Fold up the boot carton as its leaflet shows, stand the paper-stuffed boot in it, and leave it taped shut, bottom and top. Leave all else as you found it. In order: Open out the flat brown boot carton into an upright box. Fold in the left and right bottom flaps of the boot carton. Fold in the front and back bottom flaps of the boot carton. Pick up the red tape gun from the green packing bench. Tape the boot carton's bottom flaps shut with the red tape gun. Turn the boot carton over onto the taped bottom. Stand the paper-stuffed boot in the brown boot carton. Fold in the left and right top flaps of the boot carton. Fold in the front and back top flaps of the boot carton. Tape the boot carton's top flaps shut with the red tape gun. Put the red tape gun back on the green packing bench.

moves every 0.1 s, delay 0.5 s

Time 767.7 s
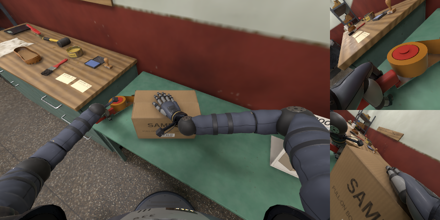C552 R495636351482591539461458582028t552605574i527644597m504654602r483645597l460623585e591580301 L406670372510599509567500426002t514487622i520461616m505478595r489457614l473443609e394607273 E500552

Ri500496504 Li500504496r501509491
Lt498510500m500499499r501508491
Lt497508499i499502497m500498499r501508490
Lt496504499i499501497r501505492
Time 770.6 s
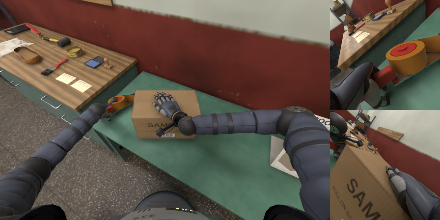C552 R495636351482591539462457582029t551605574i527643597m505654602r482645598l460623585e591580301 L406670372510599509567500425000t508482620i519470599m505474582r491475578l472444609e394607273 E500552

Lt506475489i499504493l504508493
Rr500498502 Lt507475489i499505492l504507493
Rt500500501 Lt507475488i499506491l503506494
Rt501499501 Lt507476488i499506491l503504495
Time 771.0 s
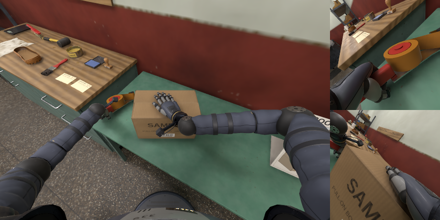C552 R495636351482591539461457582028t552605574i527643597m505653602r482645598l460623585e591580301 L406670372510599509567500425000t516466621i519468596m506470583r492474578l478456604e394607273 E500552

Lt507476488i499506491l503502496
Rt499500501 Lt507476488i499506491l503501496
Rt500499501 Lt506476487i499505491l503501496
L501490500l502501496e494495500
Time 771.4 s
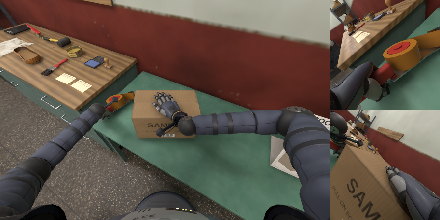C552 R495636351482591539461458582029t551605574i527643597m505653602r482645597l460623585e591580301 L406670372510599509567500425000t518459619i519464594m506468583r492474577l481467596e394607273 E500552

Rt499500501m501494507 L502474499t506477487i499505491l502501496e489491500
Rt501499501 L502461499t506477487l502501496e487489500
L503455500t506477487i500505492l503501496e487489500
Rt500499501 L504454500t505478486l503500496e488488502
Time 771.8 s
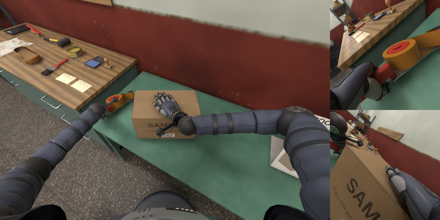C552 R495636351482591539461457582029t552605574i527643597m505653602r482645597l460623585e591580301 L406670372510599509567500425000t520456617i520463593m506468583r492474577l482471591e394607273 E500552

Rt501499502m501494506 L504455499t505478486i499506492r500500497l502500496e490488503
L503464500t505478486l502500496e493491502
L502482500t505478486i499506492l502500496e496495501
Rt499500501
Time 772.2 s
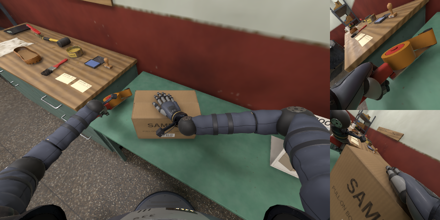C552 R495636351482590539461457582029t552605574i527643597m504654602r482645597l460623585e591580301 L407661371510599509567500426000t521452615i520460591m506467583r492474577l482472587e391604273 E500552

Ri499497505
hold
Rm500494507 L499499501 B500500499
R501509499i500497503 L498499500502499500500 B501500497
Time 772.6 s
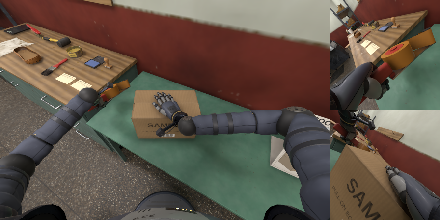C552 R495636351482590539461457582029t552605574i527643597m505653602r482645597l460623585e591580301 L408643371510599509567500426000t523449613i521459590m506467583r492474577l482473582e386599274 E500552

R499508498 L497499498 B501500494
R499508498496500498500m501494506 L496499497 B501500492
R498508498t499499502i499496505m500495505 L495499495501499499500 B502500489
R497509497496499499500m500494506 L494498493 B503500486
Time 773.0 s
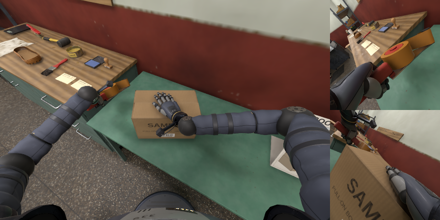C552 R495636351482590539461457582029t552605574i527644597m504654602r482645597l460623585e591580301 L408643371510599508567499426000t523448612i521458590m506467583r493474577l482473580e386599274 E500552

R497509497i498496504m499493507r499498503 L492499492501498500500 B503500483
R496509496497499499500i498497504 L489499490501497500500 B504500481
R494508496497499499500m497493507 L487499487501497500500 B504500480
R491509496496499499500i498497504r498498502 L484498485501497500500 B504500479
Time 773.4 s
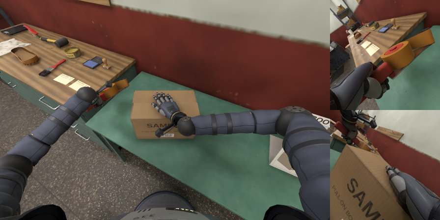C552 R494636350482591538461458582029t552605574i527644596m505654602r483645597l460623585e590580301 L407643370510599509567500426000t523448612i521458590m506467583r493474577l482473580e385599273 E500552

R488509495496499499500i497496504m496493507r498499501e488499506 L482499483501496500500 B504500478
R488509495496498499500r498498502 L480499482501496500500 B505500477
R488509495496498499500m495493507r499499501 L481499482501496500500 B505500476
R488508495496498499500 L481499482501496500500 B505500476
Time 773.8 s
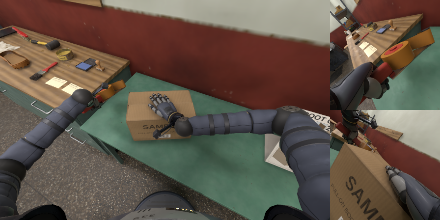C552 R490636349481591538457458580029t553605574i528644596m507653602r483645597l460623585e588581302 L403643366510599509570499428000t523448612i521458590m506467583r493474577l482473580e383598269 E500552

R488508495496499499500i498496504m494493508 L481498481501496500500 B504500476
R486509495496498499500m495492508r499498501 L480498479501496501500 B504500478
R486509494497498498500m495493508 L480498479501495501500 B504500479
R486508494496498498500i498495504r500497502e485500506 L481499480501495500500e486482482 B504500480
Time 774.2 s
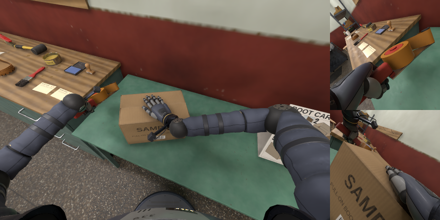C552 R483636346479591537453458577029t553605574i527644597m507653601r482645597l460623585e584581304 L395643359510599510573500432000t523448612i521458590m506467583r493474577l482473580e377596262 E500552

R487509495496498498500i498496504r501497503e485498506 L482499482501496500500e486480484 B504500481
R488509495496498499500i499495505r501497503e487499504 L484499482501497500500 B504500484
R488508495496499498500i499497504m496493507 L485499483501497500500 B503500486
R489508496496499498500i499496504 L486499485501496500500 B502500488
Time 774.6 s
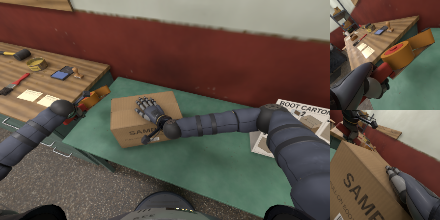C552 R475636343476591535448458574029t553605574i527644596m505654602r482645597l460623585e578583306 L386643350509599511577500437000t523448612i521458590m506467583r493474577l482473580e371591254 E500552

R490509497496499498500i500496505m497494506r502498503 L488499487 B502500491
R491509498496499497500i500495505m498493506 L490499490501498500500 B501500494
R492508498496499497500i501495506m499494506 L492500492501498500500
R493509499496499497500i502496505r502498503 L493500495501498500500
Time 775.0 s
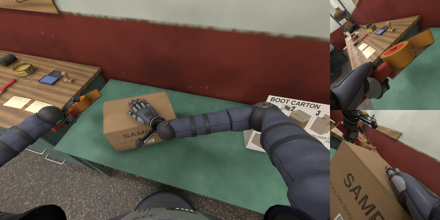C552 R467636340474590534444457571029t552605575i526643596m504653602r481644597l460623585e572583308 L378643342508599511581500442000t523448612i521458590m506467583r493474577l482473580e365583247 E500552

R493509498t501499500i503496504m501494506r502499502 L494500496
R494509498496498496500i504497503m502495506r502499501 L494500497501499500500
Rt502500500r502499501
Ri505497503m503495505
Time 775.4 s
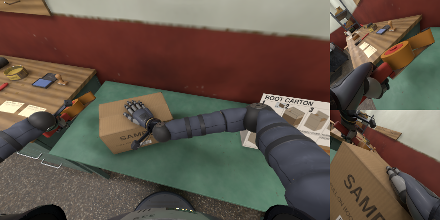C552 R462636339473590534442457569028t550605575i524643597m502653603r481644598l460623585e568584308 L372643336507599512583500445000t523448612i521458590m506467583r493474577l482473580e361576242 E500552

R498508499496499496500t503499501m504495505 Lt504479486l502500496
R498508499
Rt500499501m505495506 Li499506492l502500496
Ri503497504m506495506r500499501 Ll502500496
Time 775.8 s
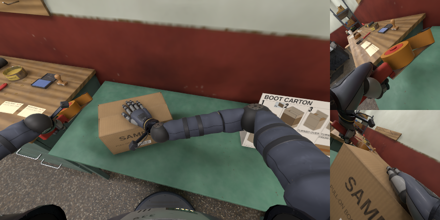C552 R460636338472590534442456569027t548605574i524642598m499652603r482644598l460623585e567585308 L370643333507599512585500447000t523448612i521458590m506467583r493474577l482473580e360573241 E500552

Rt499500501m506495506
R499501501500500500500m507495506 L506495508503503501500t504479486l502499496
R500502501499500499500i502497503m507494506r500499502 L520485525507509502500
R501505501t500499501i501497503r500500501 L533476538510514503500l502499496
R501507500497499496500t500499501m504496504r499500500 L538472543511516504500l503500495
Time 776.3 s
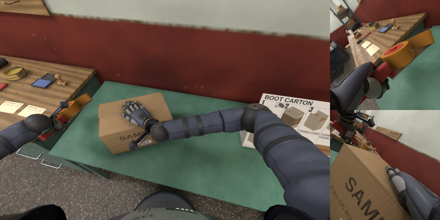C552 R460636338472590533442456569027t550606574i527643597m500653602r483645597l460623585e567585308 L370643333507599512585500447000t523447612i521457590m505467583r493474577l482473577e360573241 E500552

R501508500496499496500m504497504r499500499 L538473542511517505500l503500494
R501509500i500497503m503497504r500497502 L539473539510517506500t504479485i499506492
R501509500496500496500t499500502m502496503r500501498 L541473535508516507500
R502510500i499498502m501494506 L544472531507515508500
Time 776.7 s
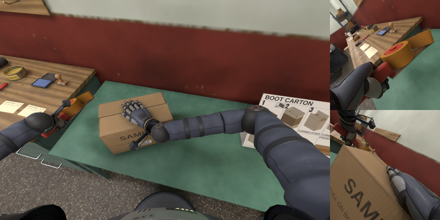C552 R460635338470589534443454569027t550606574i528643597m505652604r483644598l460623585e568585307 L374640337507599515582503442000t523446612i521457590m505467583r493474576l482472575e362576242 E500552

Rm501496504 L547472527506515510500e518512532
Rt498499501m500497503r499501498 L549472523505514513500e519509534
R502509500496500496500t499499501r499501498 L551472518504514514500e522507536
Rt501498501i499498503m499496504r499500497 L554472514502514516500e525506537
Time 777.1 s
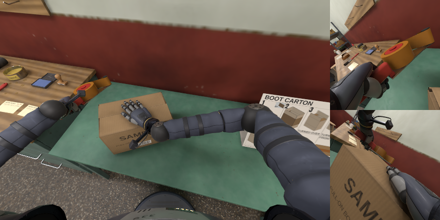C552 R460635338471590533442456569027t550606574i528643597m507653603r483644599l460623585e568585308 L390629355505596526564517425000t523446612i521457589m505467583r493474576l482472574e367586251 E500552

Rt505497501 L555473511502514517500e526502538
Ri499497504r500498499 L555473510503516517500
Rt503498502i499498502m499495506r500497501 L552475508503518517500t504479486
Rt504498502r500499500 L548477506503520516500t504479487
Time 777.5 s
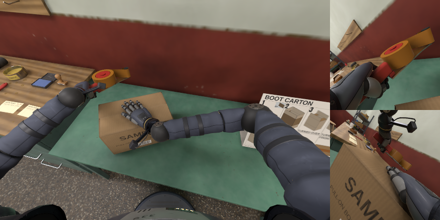C552 R461636338472590533442457569027t550606574i528643597m507653602r483645598l460623585e568585308 L410617367496594533543531415000t523445611i521456589m505467583r493474576l482472574e375592265 E500552

Ri498498502m498494506r500500501l501498502 L544480505504521514500i499506492
Rt501499502i498496504m498494507r500500501 L540482504504522513500i499505492
Rt500499501i498496505l501499501 L537484504504522512500t503479487
Ri498496505m498494507r501499502l500501498 L535485503505524511500e501485510
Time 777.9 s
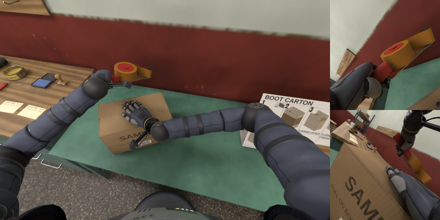C552 R461636338472591532441458569030t550605574i528645596m506654600r482645595l460623585e567584308 L432605372480590537514541410000t523445611i521456589m505467583r493474576l482472574e386593281 E500552

Rt500499501m498493507 L534485502505525511500
Rt502499501r501499502l500500499 L533485502504526512500
Ri499496504m498493507r501499502 L533485501504526512500
Rt503499501r501498503l500500501 L532483501505525512500
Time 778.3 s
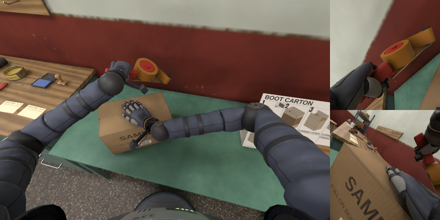C552 R461636338473591532441458569030t551605574i527644595m506654600r482645595l460622586e567584308 L452596375472583549476543413000t523445612i521456589m505467583r493474576l482472574e393590290 E500552

Rt501500501i499495505l500500501 L532481500505524513500
Rm498493508 L532479500505523515500
Rr501498503 L533477499506523516500
Rt500499501 L534475498506522517500t510481486
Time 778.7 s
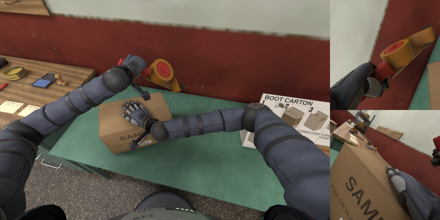C552 R461636338473591532441458569029t550605574i526644596m505654601r482645596l460623584e567584308 L467590376476574563439539431000t523444612i521455588m505467583r493474576l482472574e393584295 E500552

Rt501499501i500495505r501498503 L535473497507521518500t510481487i499506493
Rm498492508 L534470496508520519500i499505493
Rt500499501i500495505 L533469495509520520500t507483488
Rt501499501i500495506 L533468495510519520500
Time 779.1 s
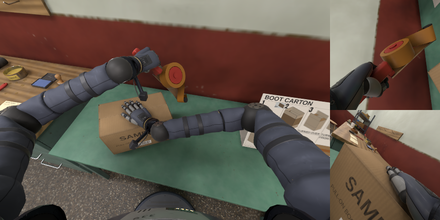C552 R460636338472591532441458568028t550606574i526644596m504654601r482645597l460623585e567584308 L482582376485563576412526461000t523444612i521455588m505467583r493474576l482472574e396574301 E500552

Rt501499501i500494506 L533468495510518520500
Rt500499501i500495506r500498502 L533468495509518520500
L526473496507515517500
Rt500500501 L513486498504508508500
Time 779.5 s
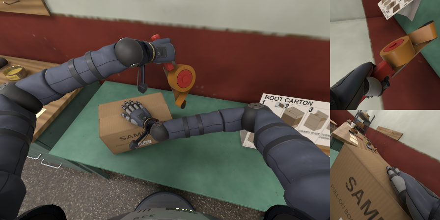C552 R460636338472590533441457568028t550606574i526643596m504654602r483645597l460623585e567584308 L497570375493550586400500492000t528442611i521454586m506469582r493474576l482472574e402560309 E500552

Rt500500501i500495505
Rt499500501r500499502 Lt504486489i499505495
R502509501t501499501 L498499501498500500500t505488491
L500500501i500502496
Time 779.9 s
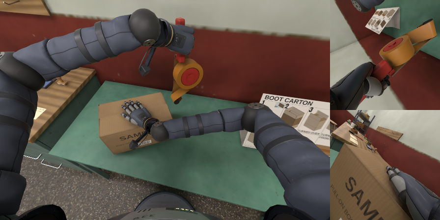C552 R460636338472590533441457568028t550605574i527643597m504653602r483645598l460623585e567584308 L512556373505535593406469517000t529441611i521454585m506469582r493474575l482472573e413543314 E500552

Rt503498501r501496504 L500500501498500499500t504492493
Ri500496505r501495505 L500500501498500499500
Rr500496504
Rt501499501r500499500
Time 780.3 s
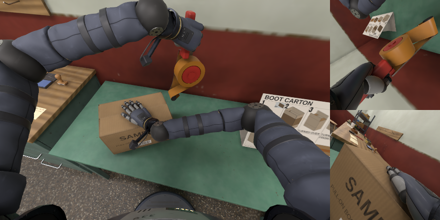C552 R460636338472590533441457568027t550606574i526643597m504653602r482645597l460623585e567584308 L515552372509532594410461521000t536435606i521456583m506470581r493474575l483472573e416540314 E500552

Ri500496504r500499501 L505508503501498502500
Rt500500501i500497503r500499501 L515524508506496507500
Rm499494507 L521537510509496510500
Rt501499501i501496504 L518540508506497509500
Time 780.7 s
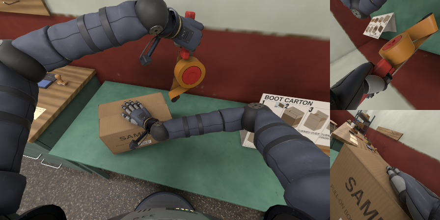C552 R460636338472590533441457568028t550605574i527643597m504653602r483645598l460623585e567584308 L515552372509533594410461522000t540433605i521457581m506470581r493474575l483472573e416539314 E500552

L510539505502498506500
Rm498494506 L505539502500499504500e509515502
Rt500499502 L503539501499500503500e506515502
L502537501
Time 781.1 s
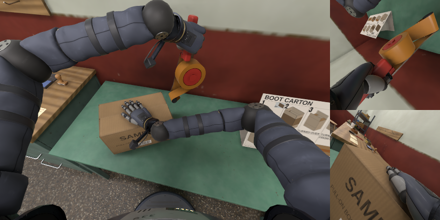C552 R461636338472590533441457568028t550605574i526643597m504653602r482645597l460623585e568584308 L518556374505529595412456518000t541433604i521457581m506470581r493474575l483472573e420541316 E500552

Rm498493507 L497529500498500502500
L490516498
L485505497
Ri500496505r499498502 L482501496
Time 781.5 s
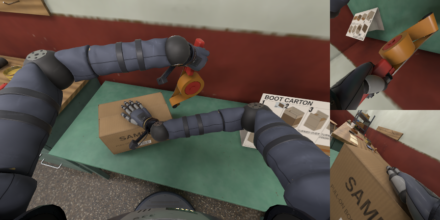C552 R460636338472590532441457568028t550606574i527643597m505654602r483645597l460623585e567584308 L523573376499523597416446512000t541433604i521457581m506470581r493474575l483472573e428547318 E500552

L482500495
L481501495
Ri500496504 L484501497t498493494
Ri500497504 L490501499t497493494
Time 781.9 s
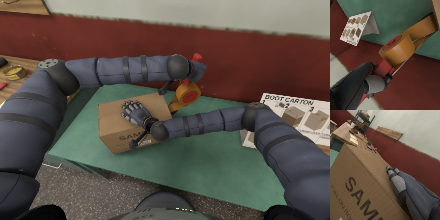C552 R460635338472590532441457568028t550605574i527643597m504653602r483645597l460623585e567584308 L522584375498524597418444512000t541433604i521457581m506470581r493474575l483472573e427553317 E500552

Ri500496504 L496501500t496493495
hold
Ri500494505 Lt497493494
Ri500496504r500498503 L497500500
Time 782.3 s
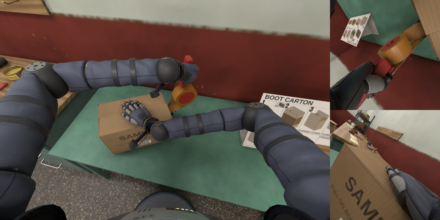C552 R460635338472590532441457568028t550605574i527644597m504653602r482645597l460623585e567584308 L515585373498523597417445512000t541433605i521457581m506470581r493474575l483473573e420554316 E500552

L494500499
Ri500495505 L493500499
Ri501496505m499493508r500499502
Rr500498502
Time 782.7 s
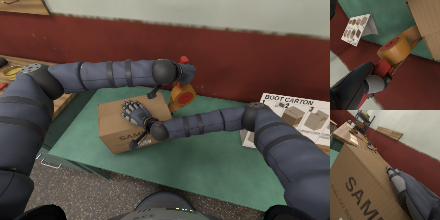C552 R460635338472590532441457568028t550605574i527644597m504653602r482645597l460623585e567584308 L513585373498524597417446511000t539432605i521457581m506470581r493474575l483473572e418554315 E500552

Rr500497504
Rm499493507r500494506
Ri500496504m498494506r500499501 L498495501
L498483502498501504500
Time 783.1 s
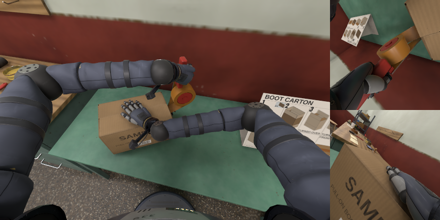C552 R460635338472590532441457568028t550605574i527643597m504653602r482645597l460623585e567584308 L512585372498523597416446511000t538432605i521457581m506470581r493474574l483473572e417554315 E500552

Rr500498501 L496474501498500502500
Rr500498501 L489473498499500499500
Rr500499501 L481477495500501494500
Rr500498502 L475479494501501491500
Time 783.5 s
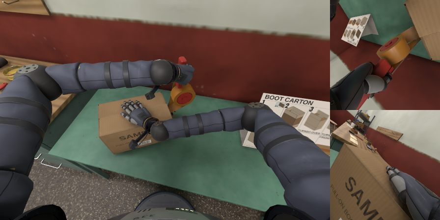C552 R460635338472590533441457568028t550605574i527643597m505653602r482645598l460623585e567584308 L512585372498523597416446511000t538432605i521457581m506470581r493474574l483473572e416554315 E500552

Rm498493507 L469483493502501488500
Rr500498502 L462489491504500484500
L456495489505500482500e449524467
Rr500498503 L454499488505501481500
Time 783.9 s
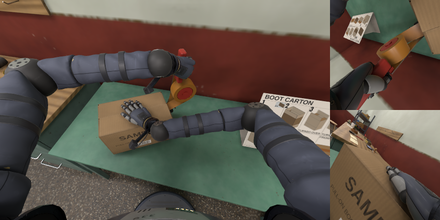C552 R460635338472590532441457568028t550605574i527643597m505653602r482645597l460623585e567584308 L510576372498523597415448511000t538432605i521457582m506470581r493474574l483473572e414550315 E500552

L455503488505501481500
Rt501499501r500498502 L455508488505501482500
L457510489504501485500
L461511490503500489500
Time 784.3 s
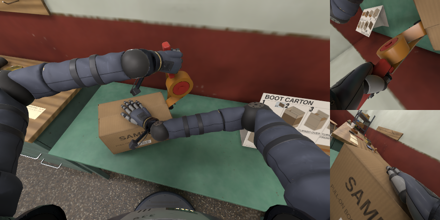C552 R460635338472590532441457568028t550605574i527643597m504653602r482645597l460623585e567584308 L499569369502518598406467508000t538432605i521457581m506470581r493474574l483473572e398556307 E500552

L466510492502500493500
Rr500497503 L470509493502500495500
Rr500497504 L472508494502500496500
Rt500500499 L472508494501500496500
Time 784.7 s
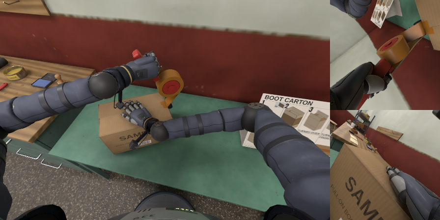C552 R460636338472590532441457568028t550605574i527643597m504653602r482645597l460623585e567584308 L481569364507508599400498507000t538432605i521457582m506470581r493474574l483473572e380572289 E500552

R502505500 L473508494501500497500
R502497499m499493508 L477506495501500499500
R505492492t504500500r500498503 L482504496500500500500
R509491477t505499500e507494501 L486503497
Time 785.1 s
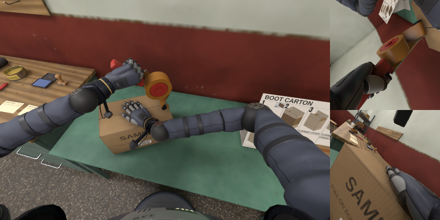C552 R460636338472590533441457568029t551605575i527644596m504654601r482645597l460623585e567584308 L466572360508502600401513507000t538432605i521457582m506470581r493474575l482473572e372580271 E500552

R512493462498500499500t503500500m500495505r500501498e509500498 L489502497
R514496452t502500500i500503497m500495504e509506495 L490502497
R514501454i500504496m501504496r501500500e508512492 L488502497
R511507463t501499500m501506493r501499500e505514491 L484502496
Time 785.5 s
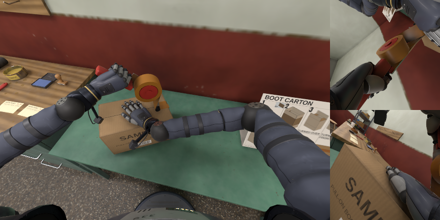C552 R461635338473591532441458569028t550605574i527642598m504652603r482644599l460623585e568583308 L455574357508500600402519508000t538432605i521457582m506470581r493474575l482473572e368584259 E500552

R507513476m501507493r500503496e502513492 L479502495
R503516488t499500500r499504495 L474502493
R501515495t500501500r500503496 L469502491500500501500
Ri500499500 L466503490
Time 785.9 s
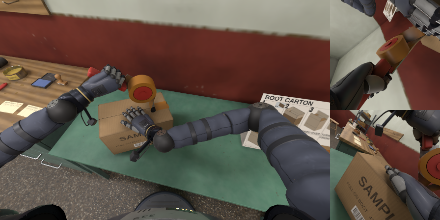C552 R465632323474592530440460570024t555604574i527640600m503646610r482642601l460623585e571584307 L450574355508500600402520508000t538432605i521457582m506470581r493474575l482473572e366584253 E500552

Ri500498503m501497503 L463503491501499501500
Rt501500500i500497504r501496504 L462503491501499501500
Rt500499500i500496504m502496504r501496504 L463503491
Rt501500500i500496504m502496505r501496504 L463502491500499501500
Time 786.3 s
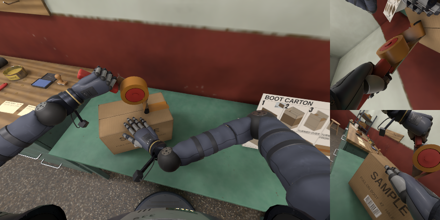C552 R468636312474591531441459569031t556604574i527644596m504655600r482645597l460623585e573589304 L441574353508500600402520508000t538432605i521457582m506470581r493474575l482473572e364583245 E500552

Rt499500500i500496504r502496503 L462502491
Rt497501500i501497504r502497501l500499501 L462503490500500501500
Rt499501500m502495506r502496502 L462503490e505504482
Rt498501500i501496505m502494506r501498500 L462503491500499501500e506506484
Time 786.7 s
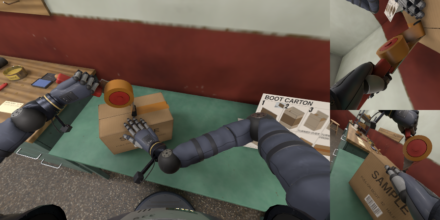C552 R468637312473591532441458569032t556604574i527646594m503656598r482647595l460624584e573590303 L427575349508499600403521508000t538432605i521457582m506470581r493474575l482473572e364583232 E500552

Rt499500500i500494506m502494507l500498502 L462503491500499501500e504502486
Rt502499500i500494507m502493508 L462503490e502498489
Rt499500500m502494507r500498502 L464503491501500500500e502499491
Ri501495506m502492508r500498503 L468505492501499499500e503502494
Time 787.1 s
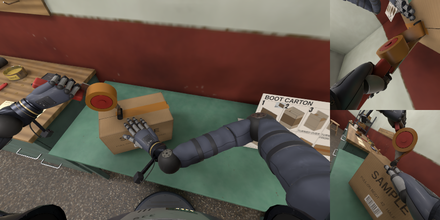C552 R468637312473591532441458569033t558603574i527645594m504656599r482647595l460623585e573590303 L411575344508499600403523508000t538432605i521457582m506470581r493474575l482473572e365582222 E500552

Rt499500500i501493508m502492509l500498502 L470506493502499495500e506509496
Rr500498503 L468506492504500488500e509517499
Rt499501500r500498503l500498502 L472504493505500486500e509518501
Ri501493508m502491509r500498504l500498503 L484500496503499491500t499493495e506510501
